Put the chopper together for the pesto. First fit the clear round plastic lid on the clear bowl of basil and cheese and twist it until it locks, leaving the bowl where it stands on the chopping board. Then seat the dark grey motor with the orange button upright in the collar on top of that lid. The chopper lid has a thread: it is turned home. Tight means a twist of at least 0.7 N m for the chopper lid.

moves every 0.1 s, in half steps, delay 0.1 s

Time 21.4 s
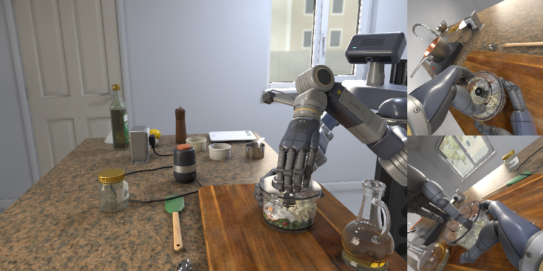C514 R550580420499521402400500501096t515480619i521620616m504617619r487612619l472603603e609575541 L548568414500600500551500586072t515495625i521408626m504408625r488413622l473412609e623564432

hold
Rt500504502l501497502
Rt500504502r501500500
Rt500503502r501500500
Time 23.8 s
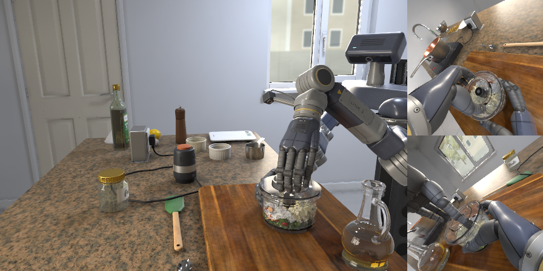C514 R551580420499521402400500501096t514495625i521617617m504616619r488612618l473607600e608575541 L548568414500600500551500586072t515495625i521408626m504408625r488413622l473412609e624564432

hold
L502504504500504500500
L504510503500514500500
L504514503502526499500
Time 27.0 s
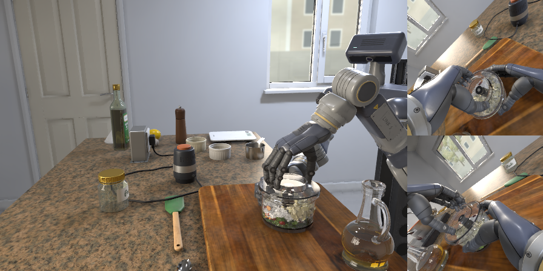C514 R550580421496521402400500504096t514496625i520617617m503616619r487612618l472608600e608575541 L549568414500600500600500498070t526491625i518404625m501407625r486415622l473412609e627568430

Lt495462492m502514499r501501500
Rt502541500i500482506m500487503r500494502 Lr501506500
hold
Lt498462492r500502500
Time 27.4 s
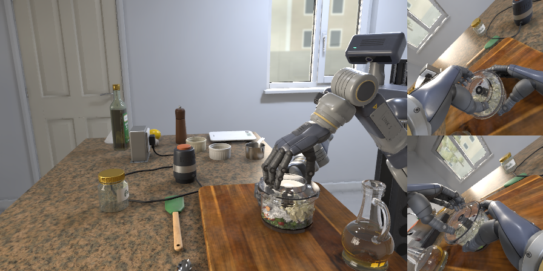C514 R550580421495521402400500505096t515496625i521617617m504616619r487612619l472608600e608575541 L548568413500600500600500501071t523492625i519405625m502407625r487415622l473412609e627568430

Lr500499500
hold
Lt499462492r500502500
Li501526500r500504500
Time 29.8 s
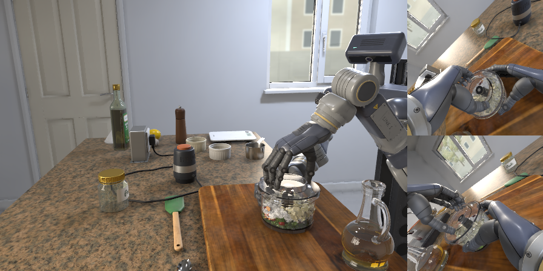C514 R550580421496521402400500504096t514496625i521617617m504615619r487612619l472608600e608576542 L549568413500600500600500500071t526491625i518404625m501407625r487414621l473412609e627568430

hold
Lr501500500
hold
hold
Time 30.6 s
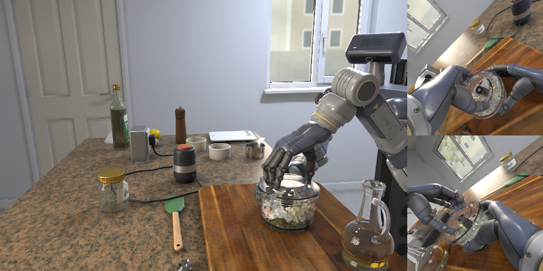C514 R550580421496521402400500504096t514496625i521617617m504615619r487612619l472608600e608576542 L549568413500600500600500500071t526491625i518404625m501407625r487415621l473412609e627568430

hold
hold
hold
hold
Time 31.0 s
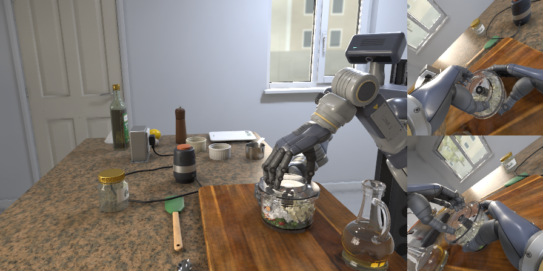C514 R550580421496521402400500504096t514496625i521617617m504615619r487612619l472608600e608576542 L548568413500600500600500500071t526491625i518404625m501407625r487415621l473412609e627568430

hold
hold
hold
Rt503541500i500483506m500486503
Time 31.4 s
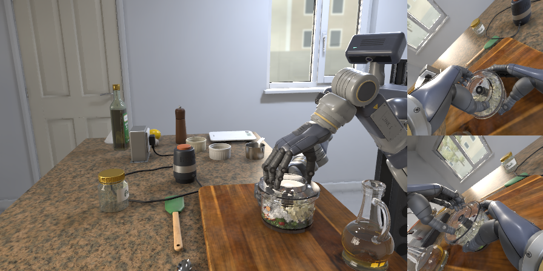C514 R550580421496521402400500504096t514496625i521617617m504615619r487612619l472608600e608576542 L548568413500600500600500500071t526491625i518404625m501407625r487415621l473412609e627568430

hold
hold
hold
Lt502462492m501514499r500501500
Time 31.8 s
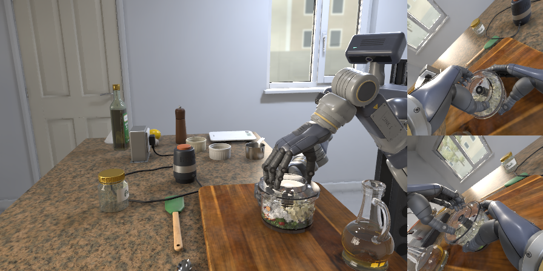C514 R550580421496521402400500504096t514496625i521617617m503615619r487612619l472608600e608576542 L548568413500600500600500500071t526491625i518404625m501407625r487415621l473412609e627568430

hold
hold
hold
hold
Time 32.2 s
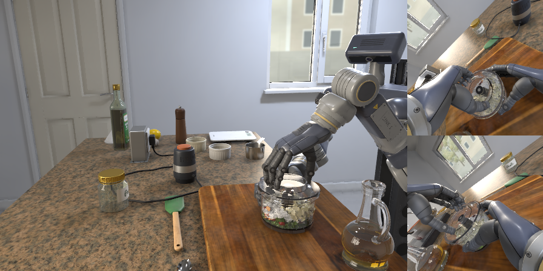C514 R550580421496521402400500504096t514496625i521617617m503615619r487612619l472608600e608576542 L549568413500600500600500500070t526491625i518404625m501407625r487415621l473412609e627568430

hold
hold
hold
hold
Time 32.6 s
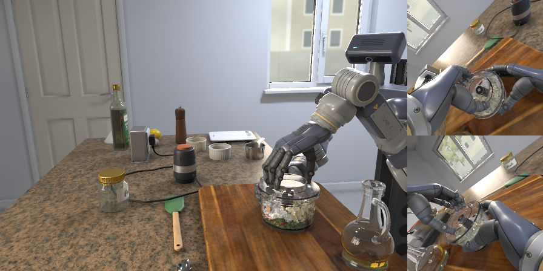C514 R550580421496521402400500504096t514496625i521617617m503615619r487612619l472608600e608576542 L549568413500600500600500500070t526491625i518404625m501407625r487415621l473412609e627568430

hold
hold
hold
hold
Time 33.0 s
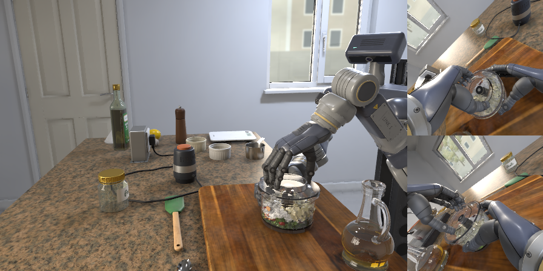C514 R550580421496521402400500504096t514496625i521617617m503615619r487612619l472608600e608576542 L549568413500600500600500500070t526491625i518404625m501407625r487415621l473412609e627568430

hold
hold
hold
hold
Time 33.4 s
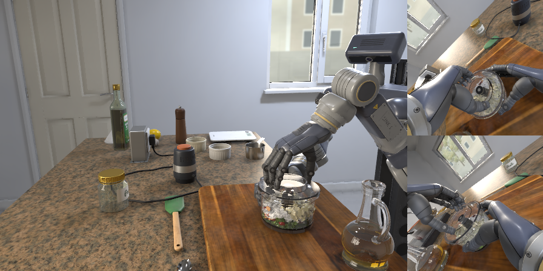C514 R550580421496521402400500504096t514496625i521617617m503615619r487612619l472608600e608576542 L549568413500600500600500500070t526491625i518404625m501407625r487415621l473412609e627568430

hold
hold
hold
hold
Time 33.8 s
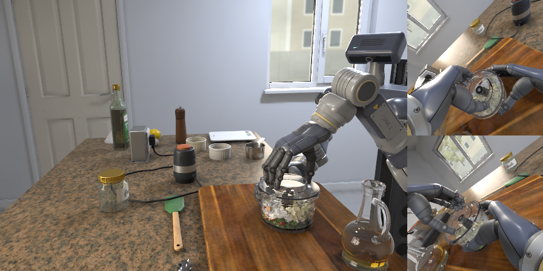C514 R550580421496521402400500504096t514496625i521617617m503615619r487612619l472608600e608576542 L549568413500600500600500500070t526491625i518404625m501407625r487415621l473412609e627568430

Ri500484505r500493502
hold
hold
hold
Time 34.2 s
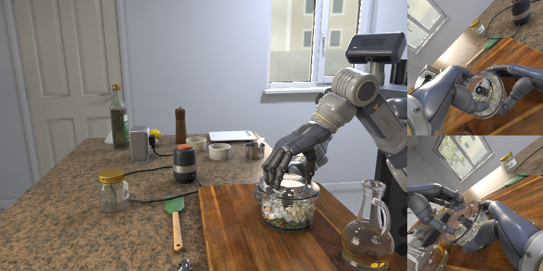C514 R550580421496521402400500504096t514496625i521617617m503615619r487611619l472608600e608576542 L549568413500600500600500500070t526491625i518404625m501407625r487415621l473412609e627568430

Rt503533502i500488505m500488503r500495502 Lt501469495i501521501m502511500
Rt501512502i500495502m500496501r500498501l500501500 Lt500488499i500508501m501504500
Rt500499500i500501500m500501500r500501500 Lt500501500i500499500m500499500r500499500l500499500
Rt500498499i500502498m500502498r500502498l500502499 Lt500502500i500498500m500498500r500498500l500498500
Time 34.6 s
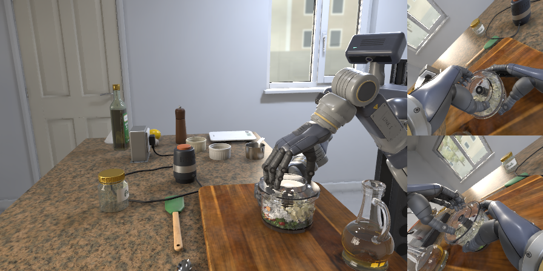C514 R550580421496521402400500504096t514495625i521617617m503616619r487612619l472608599e608575542 L549568413500600500600500500072t526492625i517404625m501407625r487415621l473412609e627568430

Rt500497498i500503497m500503497r500503497l500503497 Lt500503500i500497500m500497500r500496500l500497499
Rt497497498i500504496m500504496r500504497l500504497 Lt501504500i500496500m500496500r500495500l500496499
Rt501485492i500510492m500511492r500511492l498514486 Lt496517499i501493499m502489500r500486500l500490496
Rt502475485m500511492r500515489 Lt492519498i502496500m503487500r501486500l500490496
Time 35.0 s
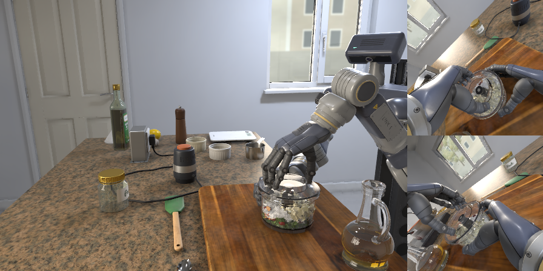C514 R550580420496521402400500504096t513491623i521621613m503620616r487616616l473611598e608575541 L549568414500600500600500499079t525495625i517399624m500403625r487410622l473409608e627568430

Rt501478487l498510489 Lt489518496i503497500m502490500r501490500l500492496
Rt500485489m501504497r501508494l499504495 Lt493504499i502501501m503494500r501496500
Rt501493494l499504496 Lt497498501i502502501
Ri500501500 Li501503501m502498500
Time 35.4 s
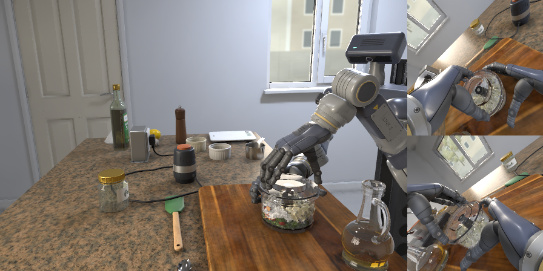C514 R550580420496521402400500504096t514467609i521629607m504630608r487630605l471621588e608575541 L549568414500600500600500499096t515513623i520395625m503392625r488398622l473401605e627569430

Rt501498498l499504496 Lt500497501m502499500
R502496512 L502494504m501500500
R502492520 L502488504
R502488529 L502480504m499502500
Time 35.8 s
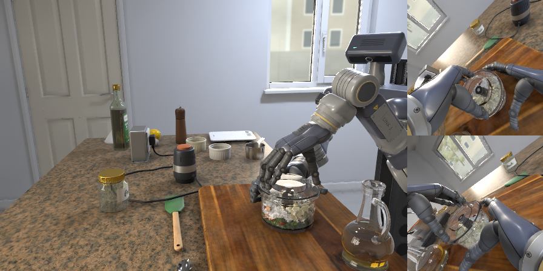C514 R550580421496521402400500504096t515464606i521630607m504630608r488631605l470624584e605578544 L549568414500600500600500499096t515509624i521398625m505391625r488397622l473401605e627568430

R504484532 L502478504m499504500
R504488523 L502484504m499506500
R503494510
hold
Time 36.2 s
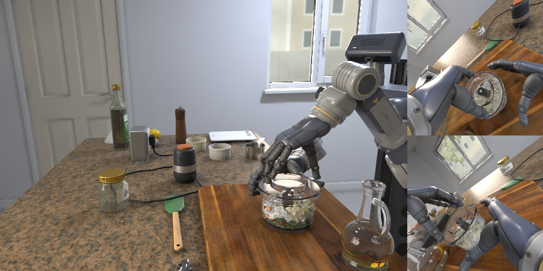C514 R550577426496521402400500504096t515464606i521630607m504630608r488631605l470624585e601583548 L548565414500600500600500499096t515509624i521398625m504396625r488397622l473401605e626566430

hold
hold
hold
hold
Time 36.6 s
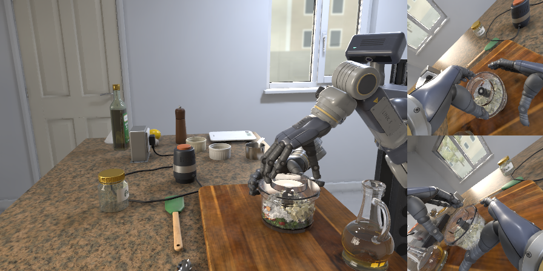C514 R550578426496521402400500504096t515464606i521630607m504630608r488631605l470624585e601583548 L548565414500600500600500499096t515509624i521398625m504397625r488397622l473401605e626566430

R502492504e503490496 L504490503e500492500
R502480504e503478496 L504478503e500480500
R504464503e503464496 L504466503e500466500
R505454504e503456496 L502456504e498458501
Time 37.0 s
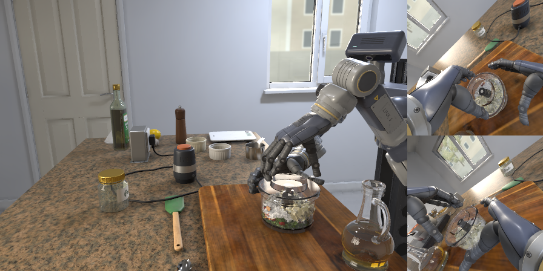C514 R550575426496521402400500504096t515464606i521630607m504630608r488631605l470624585e601579548 L549562414500600500600500499096t515509624i521398625m504397625r488397622l473401605e627562430

R502446504e503450496 L502446504e495450503
R502450504e503452496 L502450504e495454503
R502456504e503456496 L501458502e498460501
R502460504e503458496 L501460502e498460501
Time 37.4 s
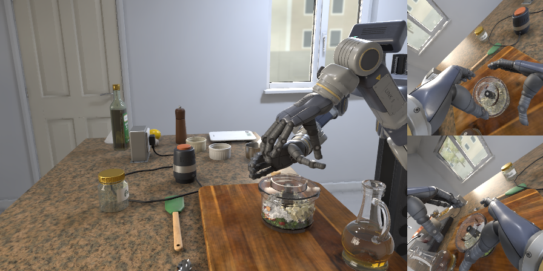C514 R550564426496521402400500504096t515464606i521630607m504630608r488631605l470624585e601569548 L549551414500600500600500499096t515509624i521398625m504397625r488397622l473401605e626551431

R502458504e503458496 L503458501e498460501
R504458503e503458496 L504458503e498460501
R504462503e503460496 L502462504e498464501
R503466505e504464498 L502466504e498468501
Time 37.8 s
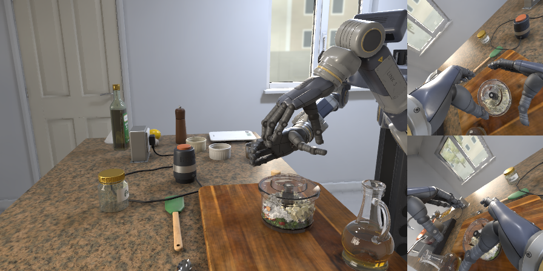C514 R550555426496521402400500504096t515464606i521630607m504630608r488631605l470624585e601561548 L549542414500600500600500499096t515509624i521398625m504397625r488397622l473401605e626543431

R503460505e504458498 L502462504e498462501
R502454504e503452496 L502454504e498456501
R502456504e503454496 L504454503e498458501
R502464504e503458496 L504464503e500464500
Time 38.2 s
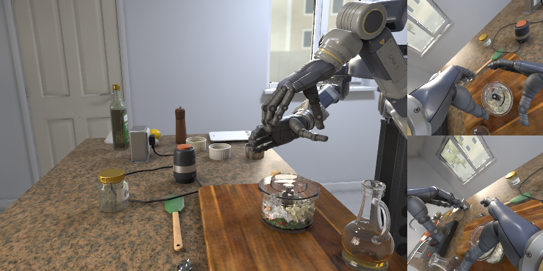C514 R550547426496521402400500504096t515464606i521630607m504630608r488631605l470624585e601552548 L548534414500600500600500499096t515509624i521398625m504397625r488397622l473401605e626534431

R502476504e504466498 L502476504e502474499
hold
hold
R504498503 L503498501
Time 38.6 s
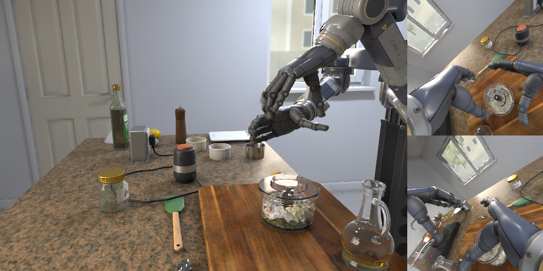C514 R550543426496521402400500504096t515464606i521630607m504630608r488631605l470624585e601548548 L549530414500600500600500499096t515509624i521398625m504397625r488397622l473401605e627531430

hold
hold
R503496505
hold
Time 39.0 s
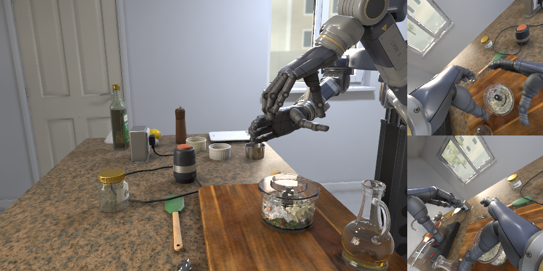C514 R550543426496521402400500504096t515464606i521630607m504630608r488631605l470624585e601548548 L549530414500600500600500499096t515509624i521398625m504397625r488397622l473401605e627531430

Li500499500m500499500r500499500l499496498
R502496520 L498500513502494504500t500503499i500497499m500497500r500496500l499494497
R503494544500502500500 L491504525506488506500i500497499
R501490568502504499500 L485508540508480507500r500498500
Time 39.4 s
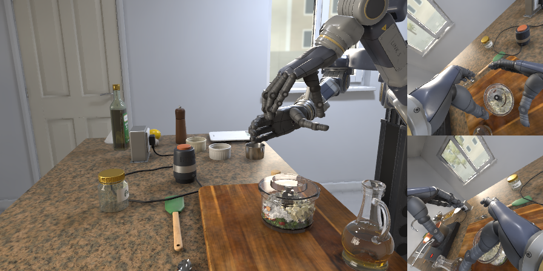C514 R550543429496521402400500504096t515464606i521630607m504630608r488631605l470624585e598552552 L548530415498600501600502502096t515510624i521397625m504396625r488395622l472397603e627533430

R502486583503504501500 L480512550510476510500
R502486595503502501500e463542570 L477514554511474512500
R503486601502502499500e465538574 L478514555514470513500
R502488604503504501500e473536572 L476514556514468513500
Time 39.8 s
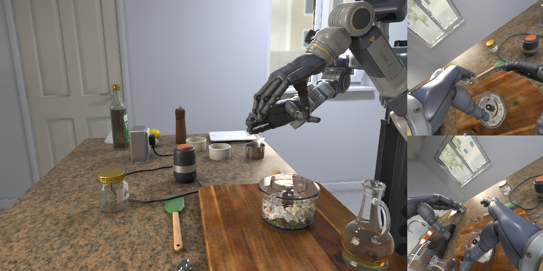C514 R550540447493523403400500507096t515464606i521630607m504630608r488631605l470624585e591562567 L543533426490599508597508521096t515512623i521397625m504395625r488394622l472396602e626542432

R501488605504504500500 L476516556514470513500
R498488604504504500500 L475516559514470513500
R496488605503504501500e487528569 L475516559514470513500
R494488606502504499500e490524569 L475516559514470513500
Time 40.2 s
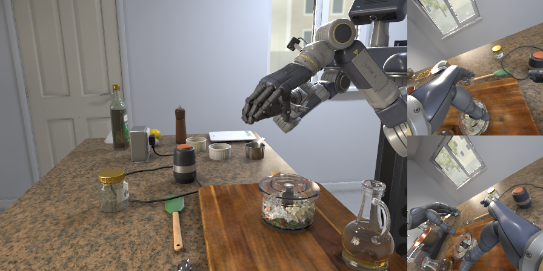C514 R550538469490526404401500511096t515464606i521630607m504630608r488631605l470624585e588570583 L537537438478596515588514545096t515512623i521397625m504395625r488394622l472396602e623550435

R494488606504504498500e495522569 L475516559514468513500
R493490604504504500500e498520567 L475516559514468513500
R493490604e503520567 L475516559512470514500
R492490605503504501500e505518568 L475516559512470514500
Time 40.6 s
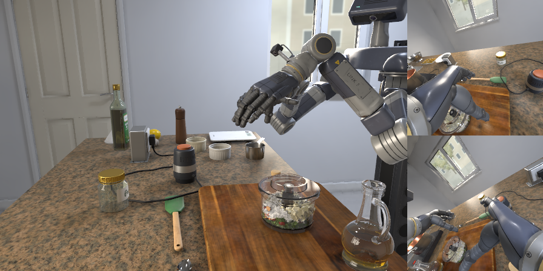C514 R548536492487528405401501514096t515464606i521630607m504630608r488631605l470624585e588575598 L530541451464592518574516566096t515512623i521397625m504395625r488394622l472396602e618555440

R492490605503504501500e509516566 L476516561514470513500
R491492603504504500500e512514564 L476516561514470513500
R491490603504504498500e514512563 L475518559514470513500
R491490603502504499500e519512563 L475516559514468513500
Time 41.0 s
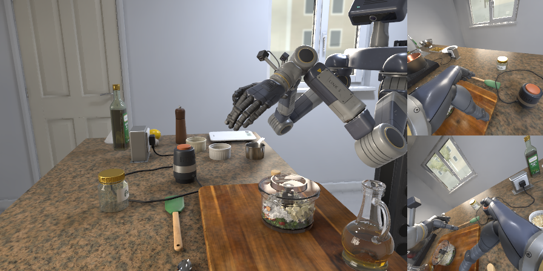C514 R546534515483530406402500518096t515464606i521630607m504630608r488631605l470624585e591578612 L524545464451586517555515582096t515512623i521397625m504395625r488394622l472396602e611559447

R492492605503504501500e522510561 L475516559514468513500
R491492603504504500500e524508560 L476516561514470513500
R491492601504504500500e524506555 L475518559514470513500
R492490593503504501500e523506549 L473520558514470513500
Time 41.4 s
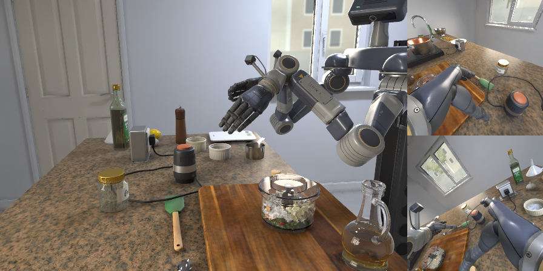C514 R544533538480532407402500521096t515464606i521630607m504630608r488631605l470624585e596580625 L518548477440579513533509594096t515512623i521396625m504395625r488394622l472396602e602561457

R492492582502504499500e523504542 L471522555514470513500
R495494566502502499500e520502532 L467528552511472512500
R498494551e515502524 L461534549510476510500
R500496530 L454538541507484505500
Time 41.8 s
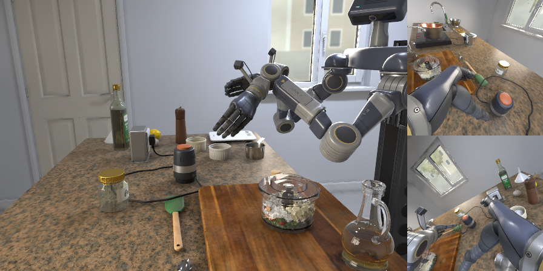C514 R542532555478534408403500523096t515464606i521630607m504630608r488631605l470624585e601581633 L510554488431572506511502599096t515512623i521396625m504395625r488394622l472396602e595562470

R501498511500502500500 L452542529
L459540516
L467534507e495498512
R503498496 L482518501
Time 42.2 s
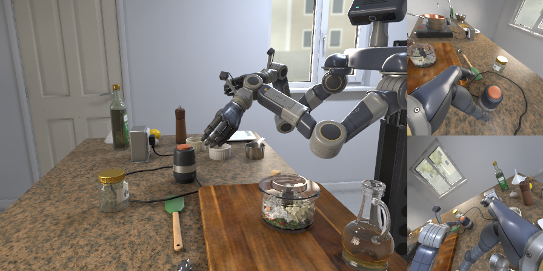C514 R542531557478534409403500524096t515464606i521630607m504630608r488631605l470624585e601581633 L500563494430571504506500600096t515512623i521396625m504395625r488394622l472396602e592562476

L496504500
hold
hold
hold
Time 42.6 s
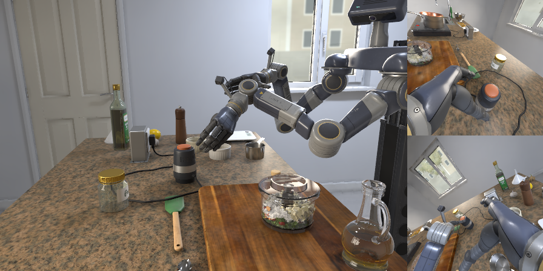C514 R542531557478534409403500524096t515464606i521630607m504630608r488631605l470624585e601581633 L498565494430571504506500600096t515512623i521396625m504395625r488394622l472396602e592561476

hold
L504500498
R503500496 L503500496
hold
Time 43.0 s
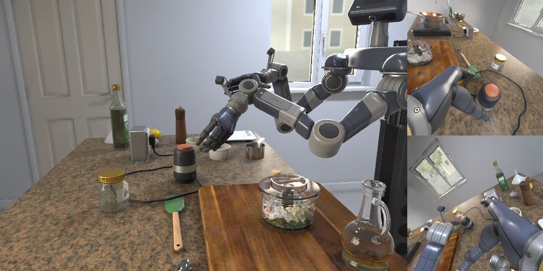C514 R542531557478534409403500524096t515464606i521630607m504630608r488631605l470624585e601581633 L498565494430571504506500600096t515512623i521396625m504395625r488394622l472396602e592562476

hold
hold
hold
hold
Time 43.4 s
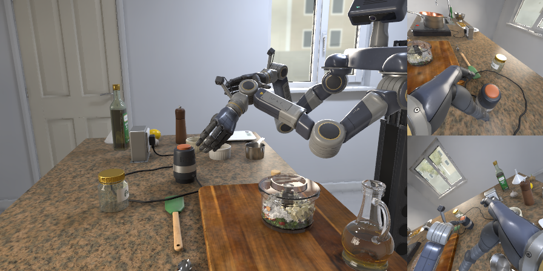C514 R542531557478534409403500524096t515464606i521630607m504630608r488631605l470624585e601581633 L498565494430571504506500600096t515512623i521396625m504395625r488394622l472396602e592562476

hold
hold
hold
L493510499t500499500i500499499m500501500r500501500l500501501
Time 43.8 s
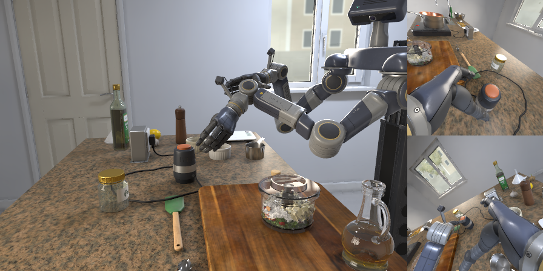C514 R542531557478534409403500524096t515464606i521630607m504630608r488631605l470624585e601581633 L498565494430571504506500600096t515512623i521396625m504395625r488394622l472396602e592561476

L481520499499500503500
L473530501
L470534500i500497499
L469534501500502500500
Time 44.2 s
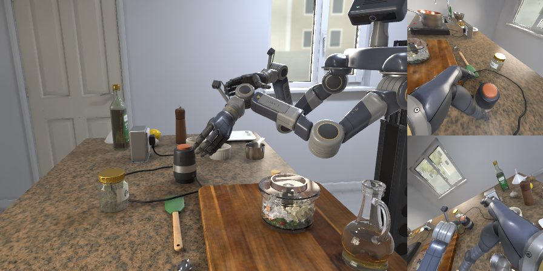C514 R542531557478534409403500524096t515464606i521630607m504630608r488631605l470624585e601581633 L493570494429571504506500600096t516511623i521399626m504395625r488395622l472397603e591562479

L469532501
L471530502
L476524502t499496501i500501500m500504500r500504500l500502501
L482518501
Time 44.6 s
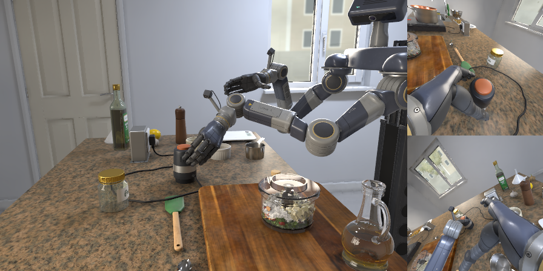C514 R542531557478534409403500524096t515464606i521630607m504630608r488631605l470624585e601581633 L486578494429571505507500600096t515511623i521398625m504395625r488395622l472397603e590562483

L487514501i500501500l500502501
Lt500499501
L500500500i500495498
Li501494498
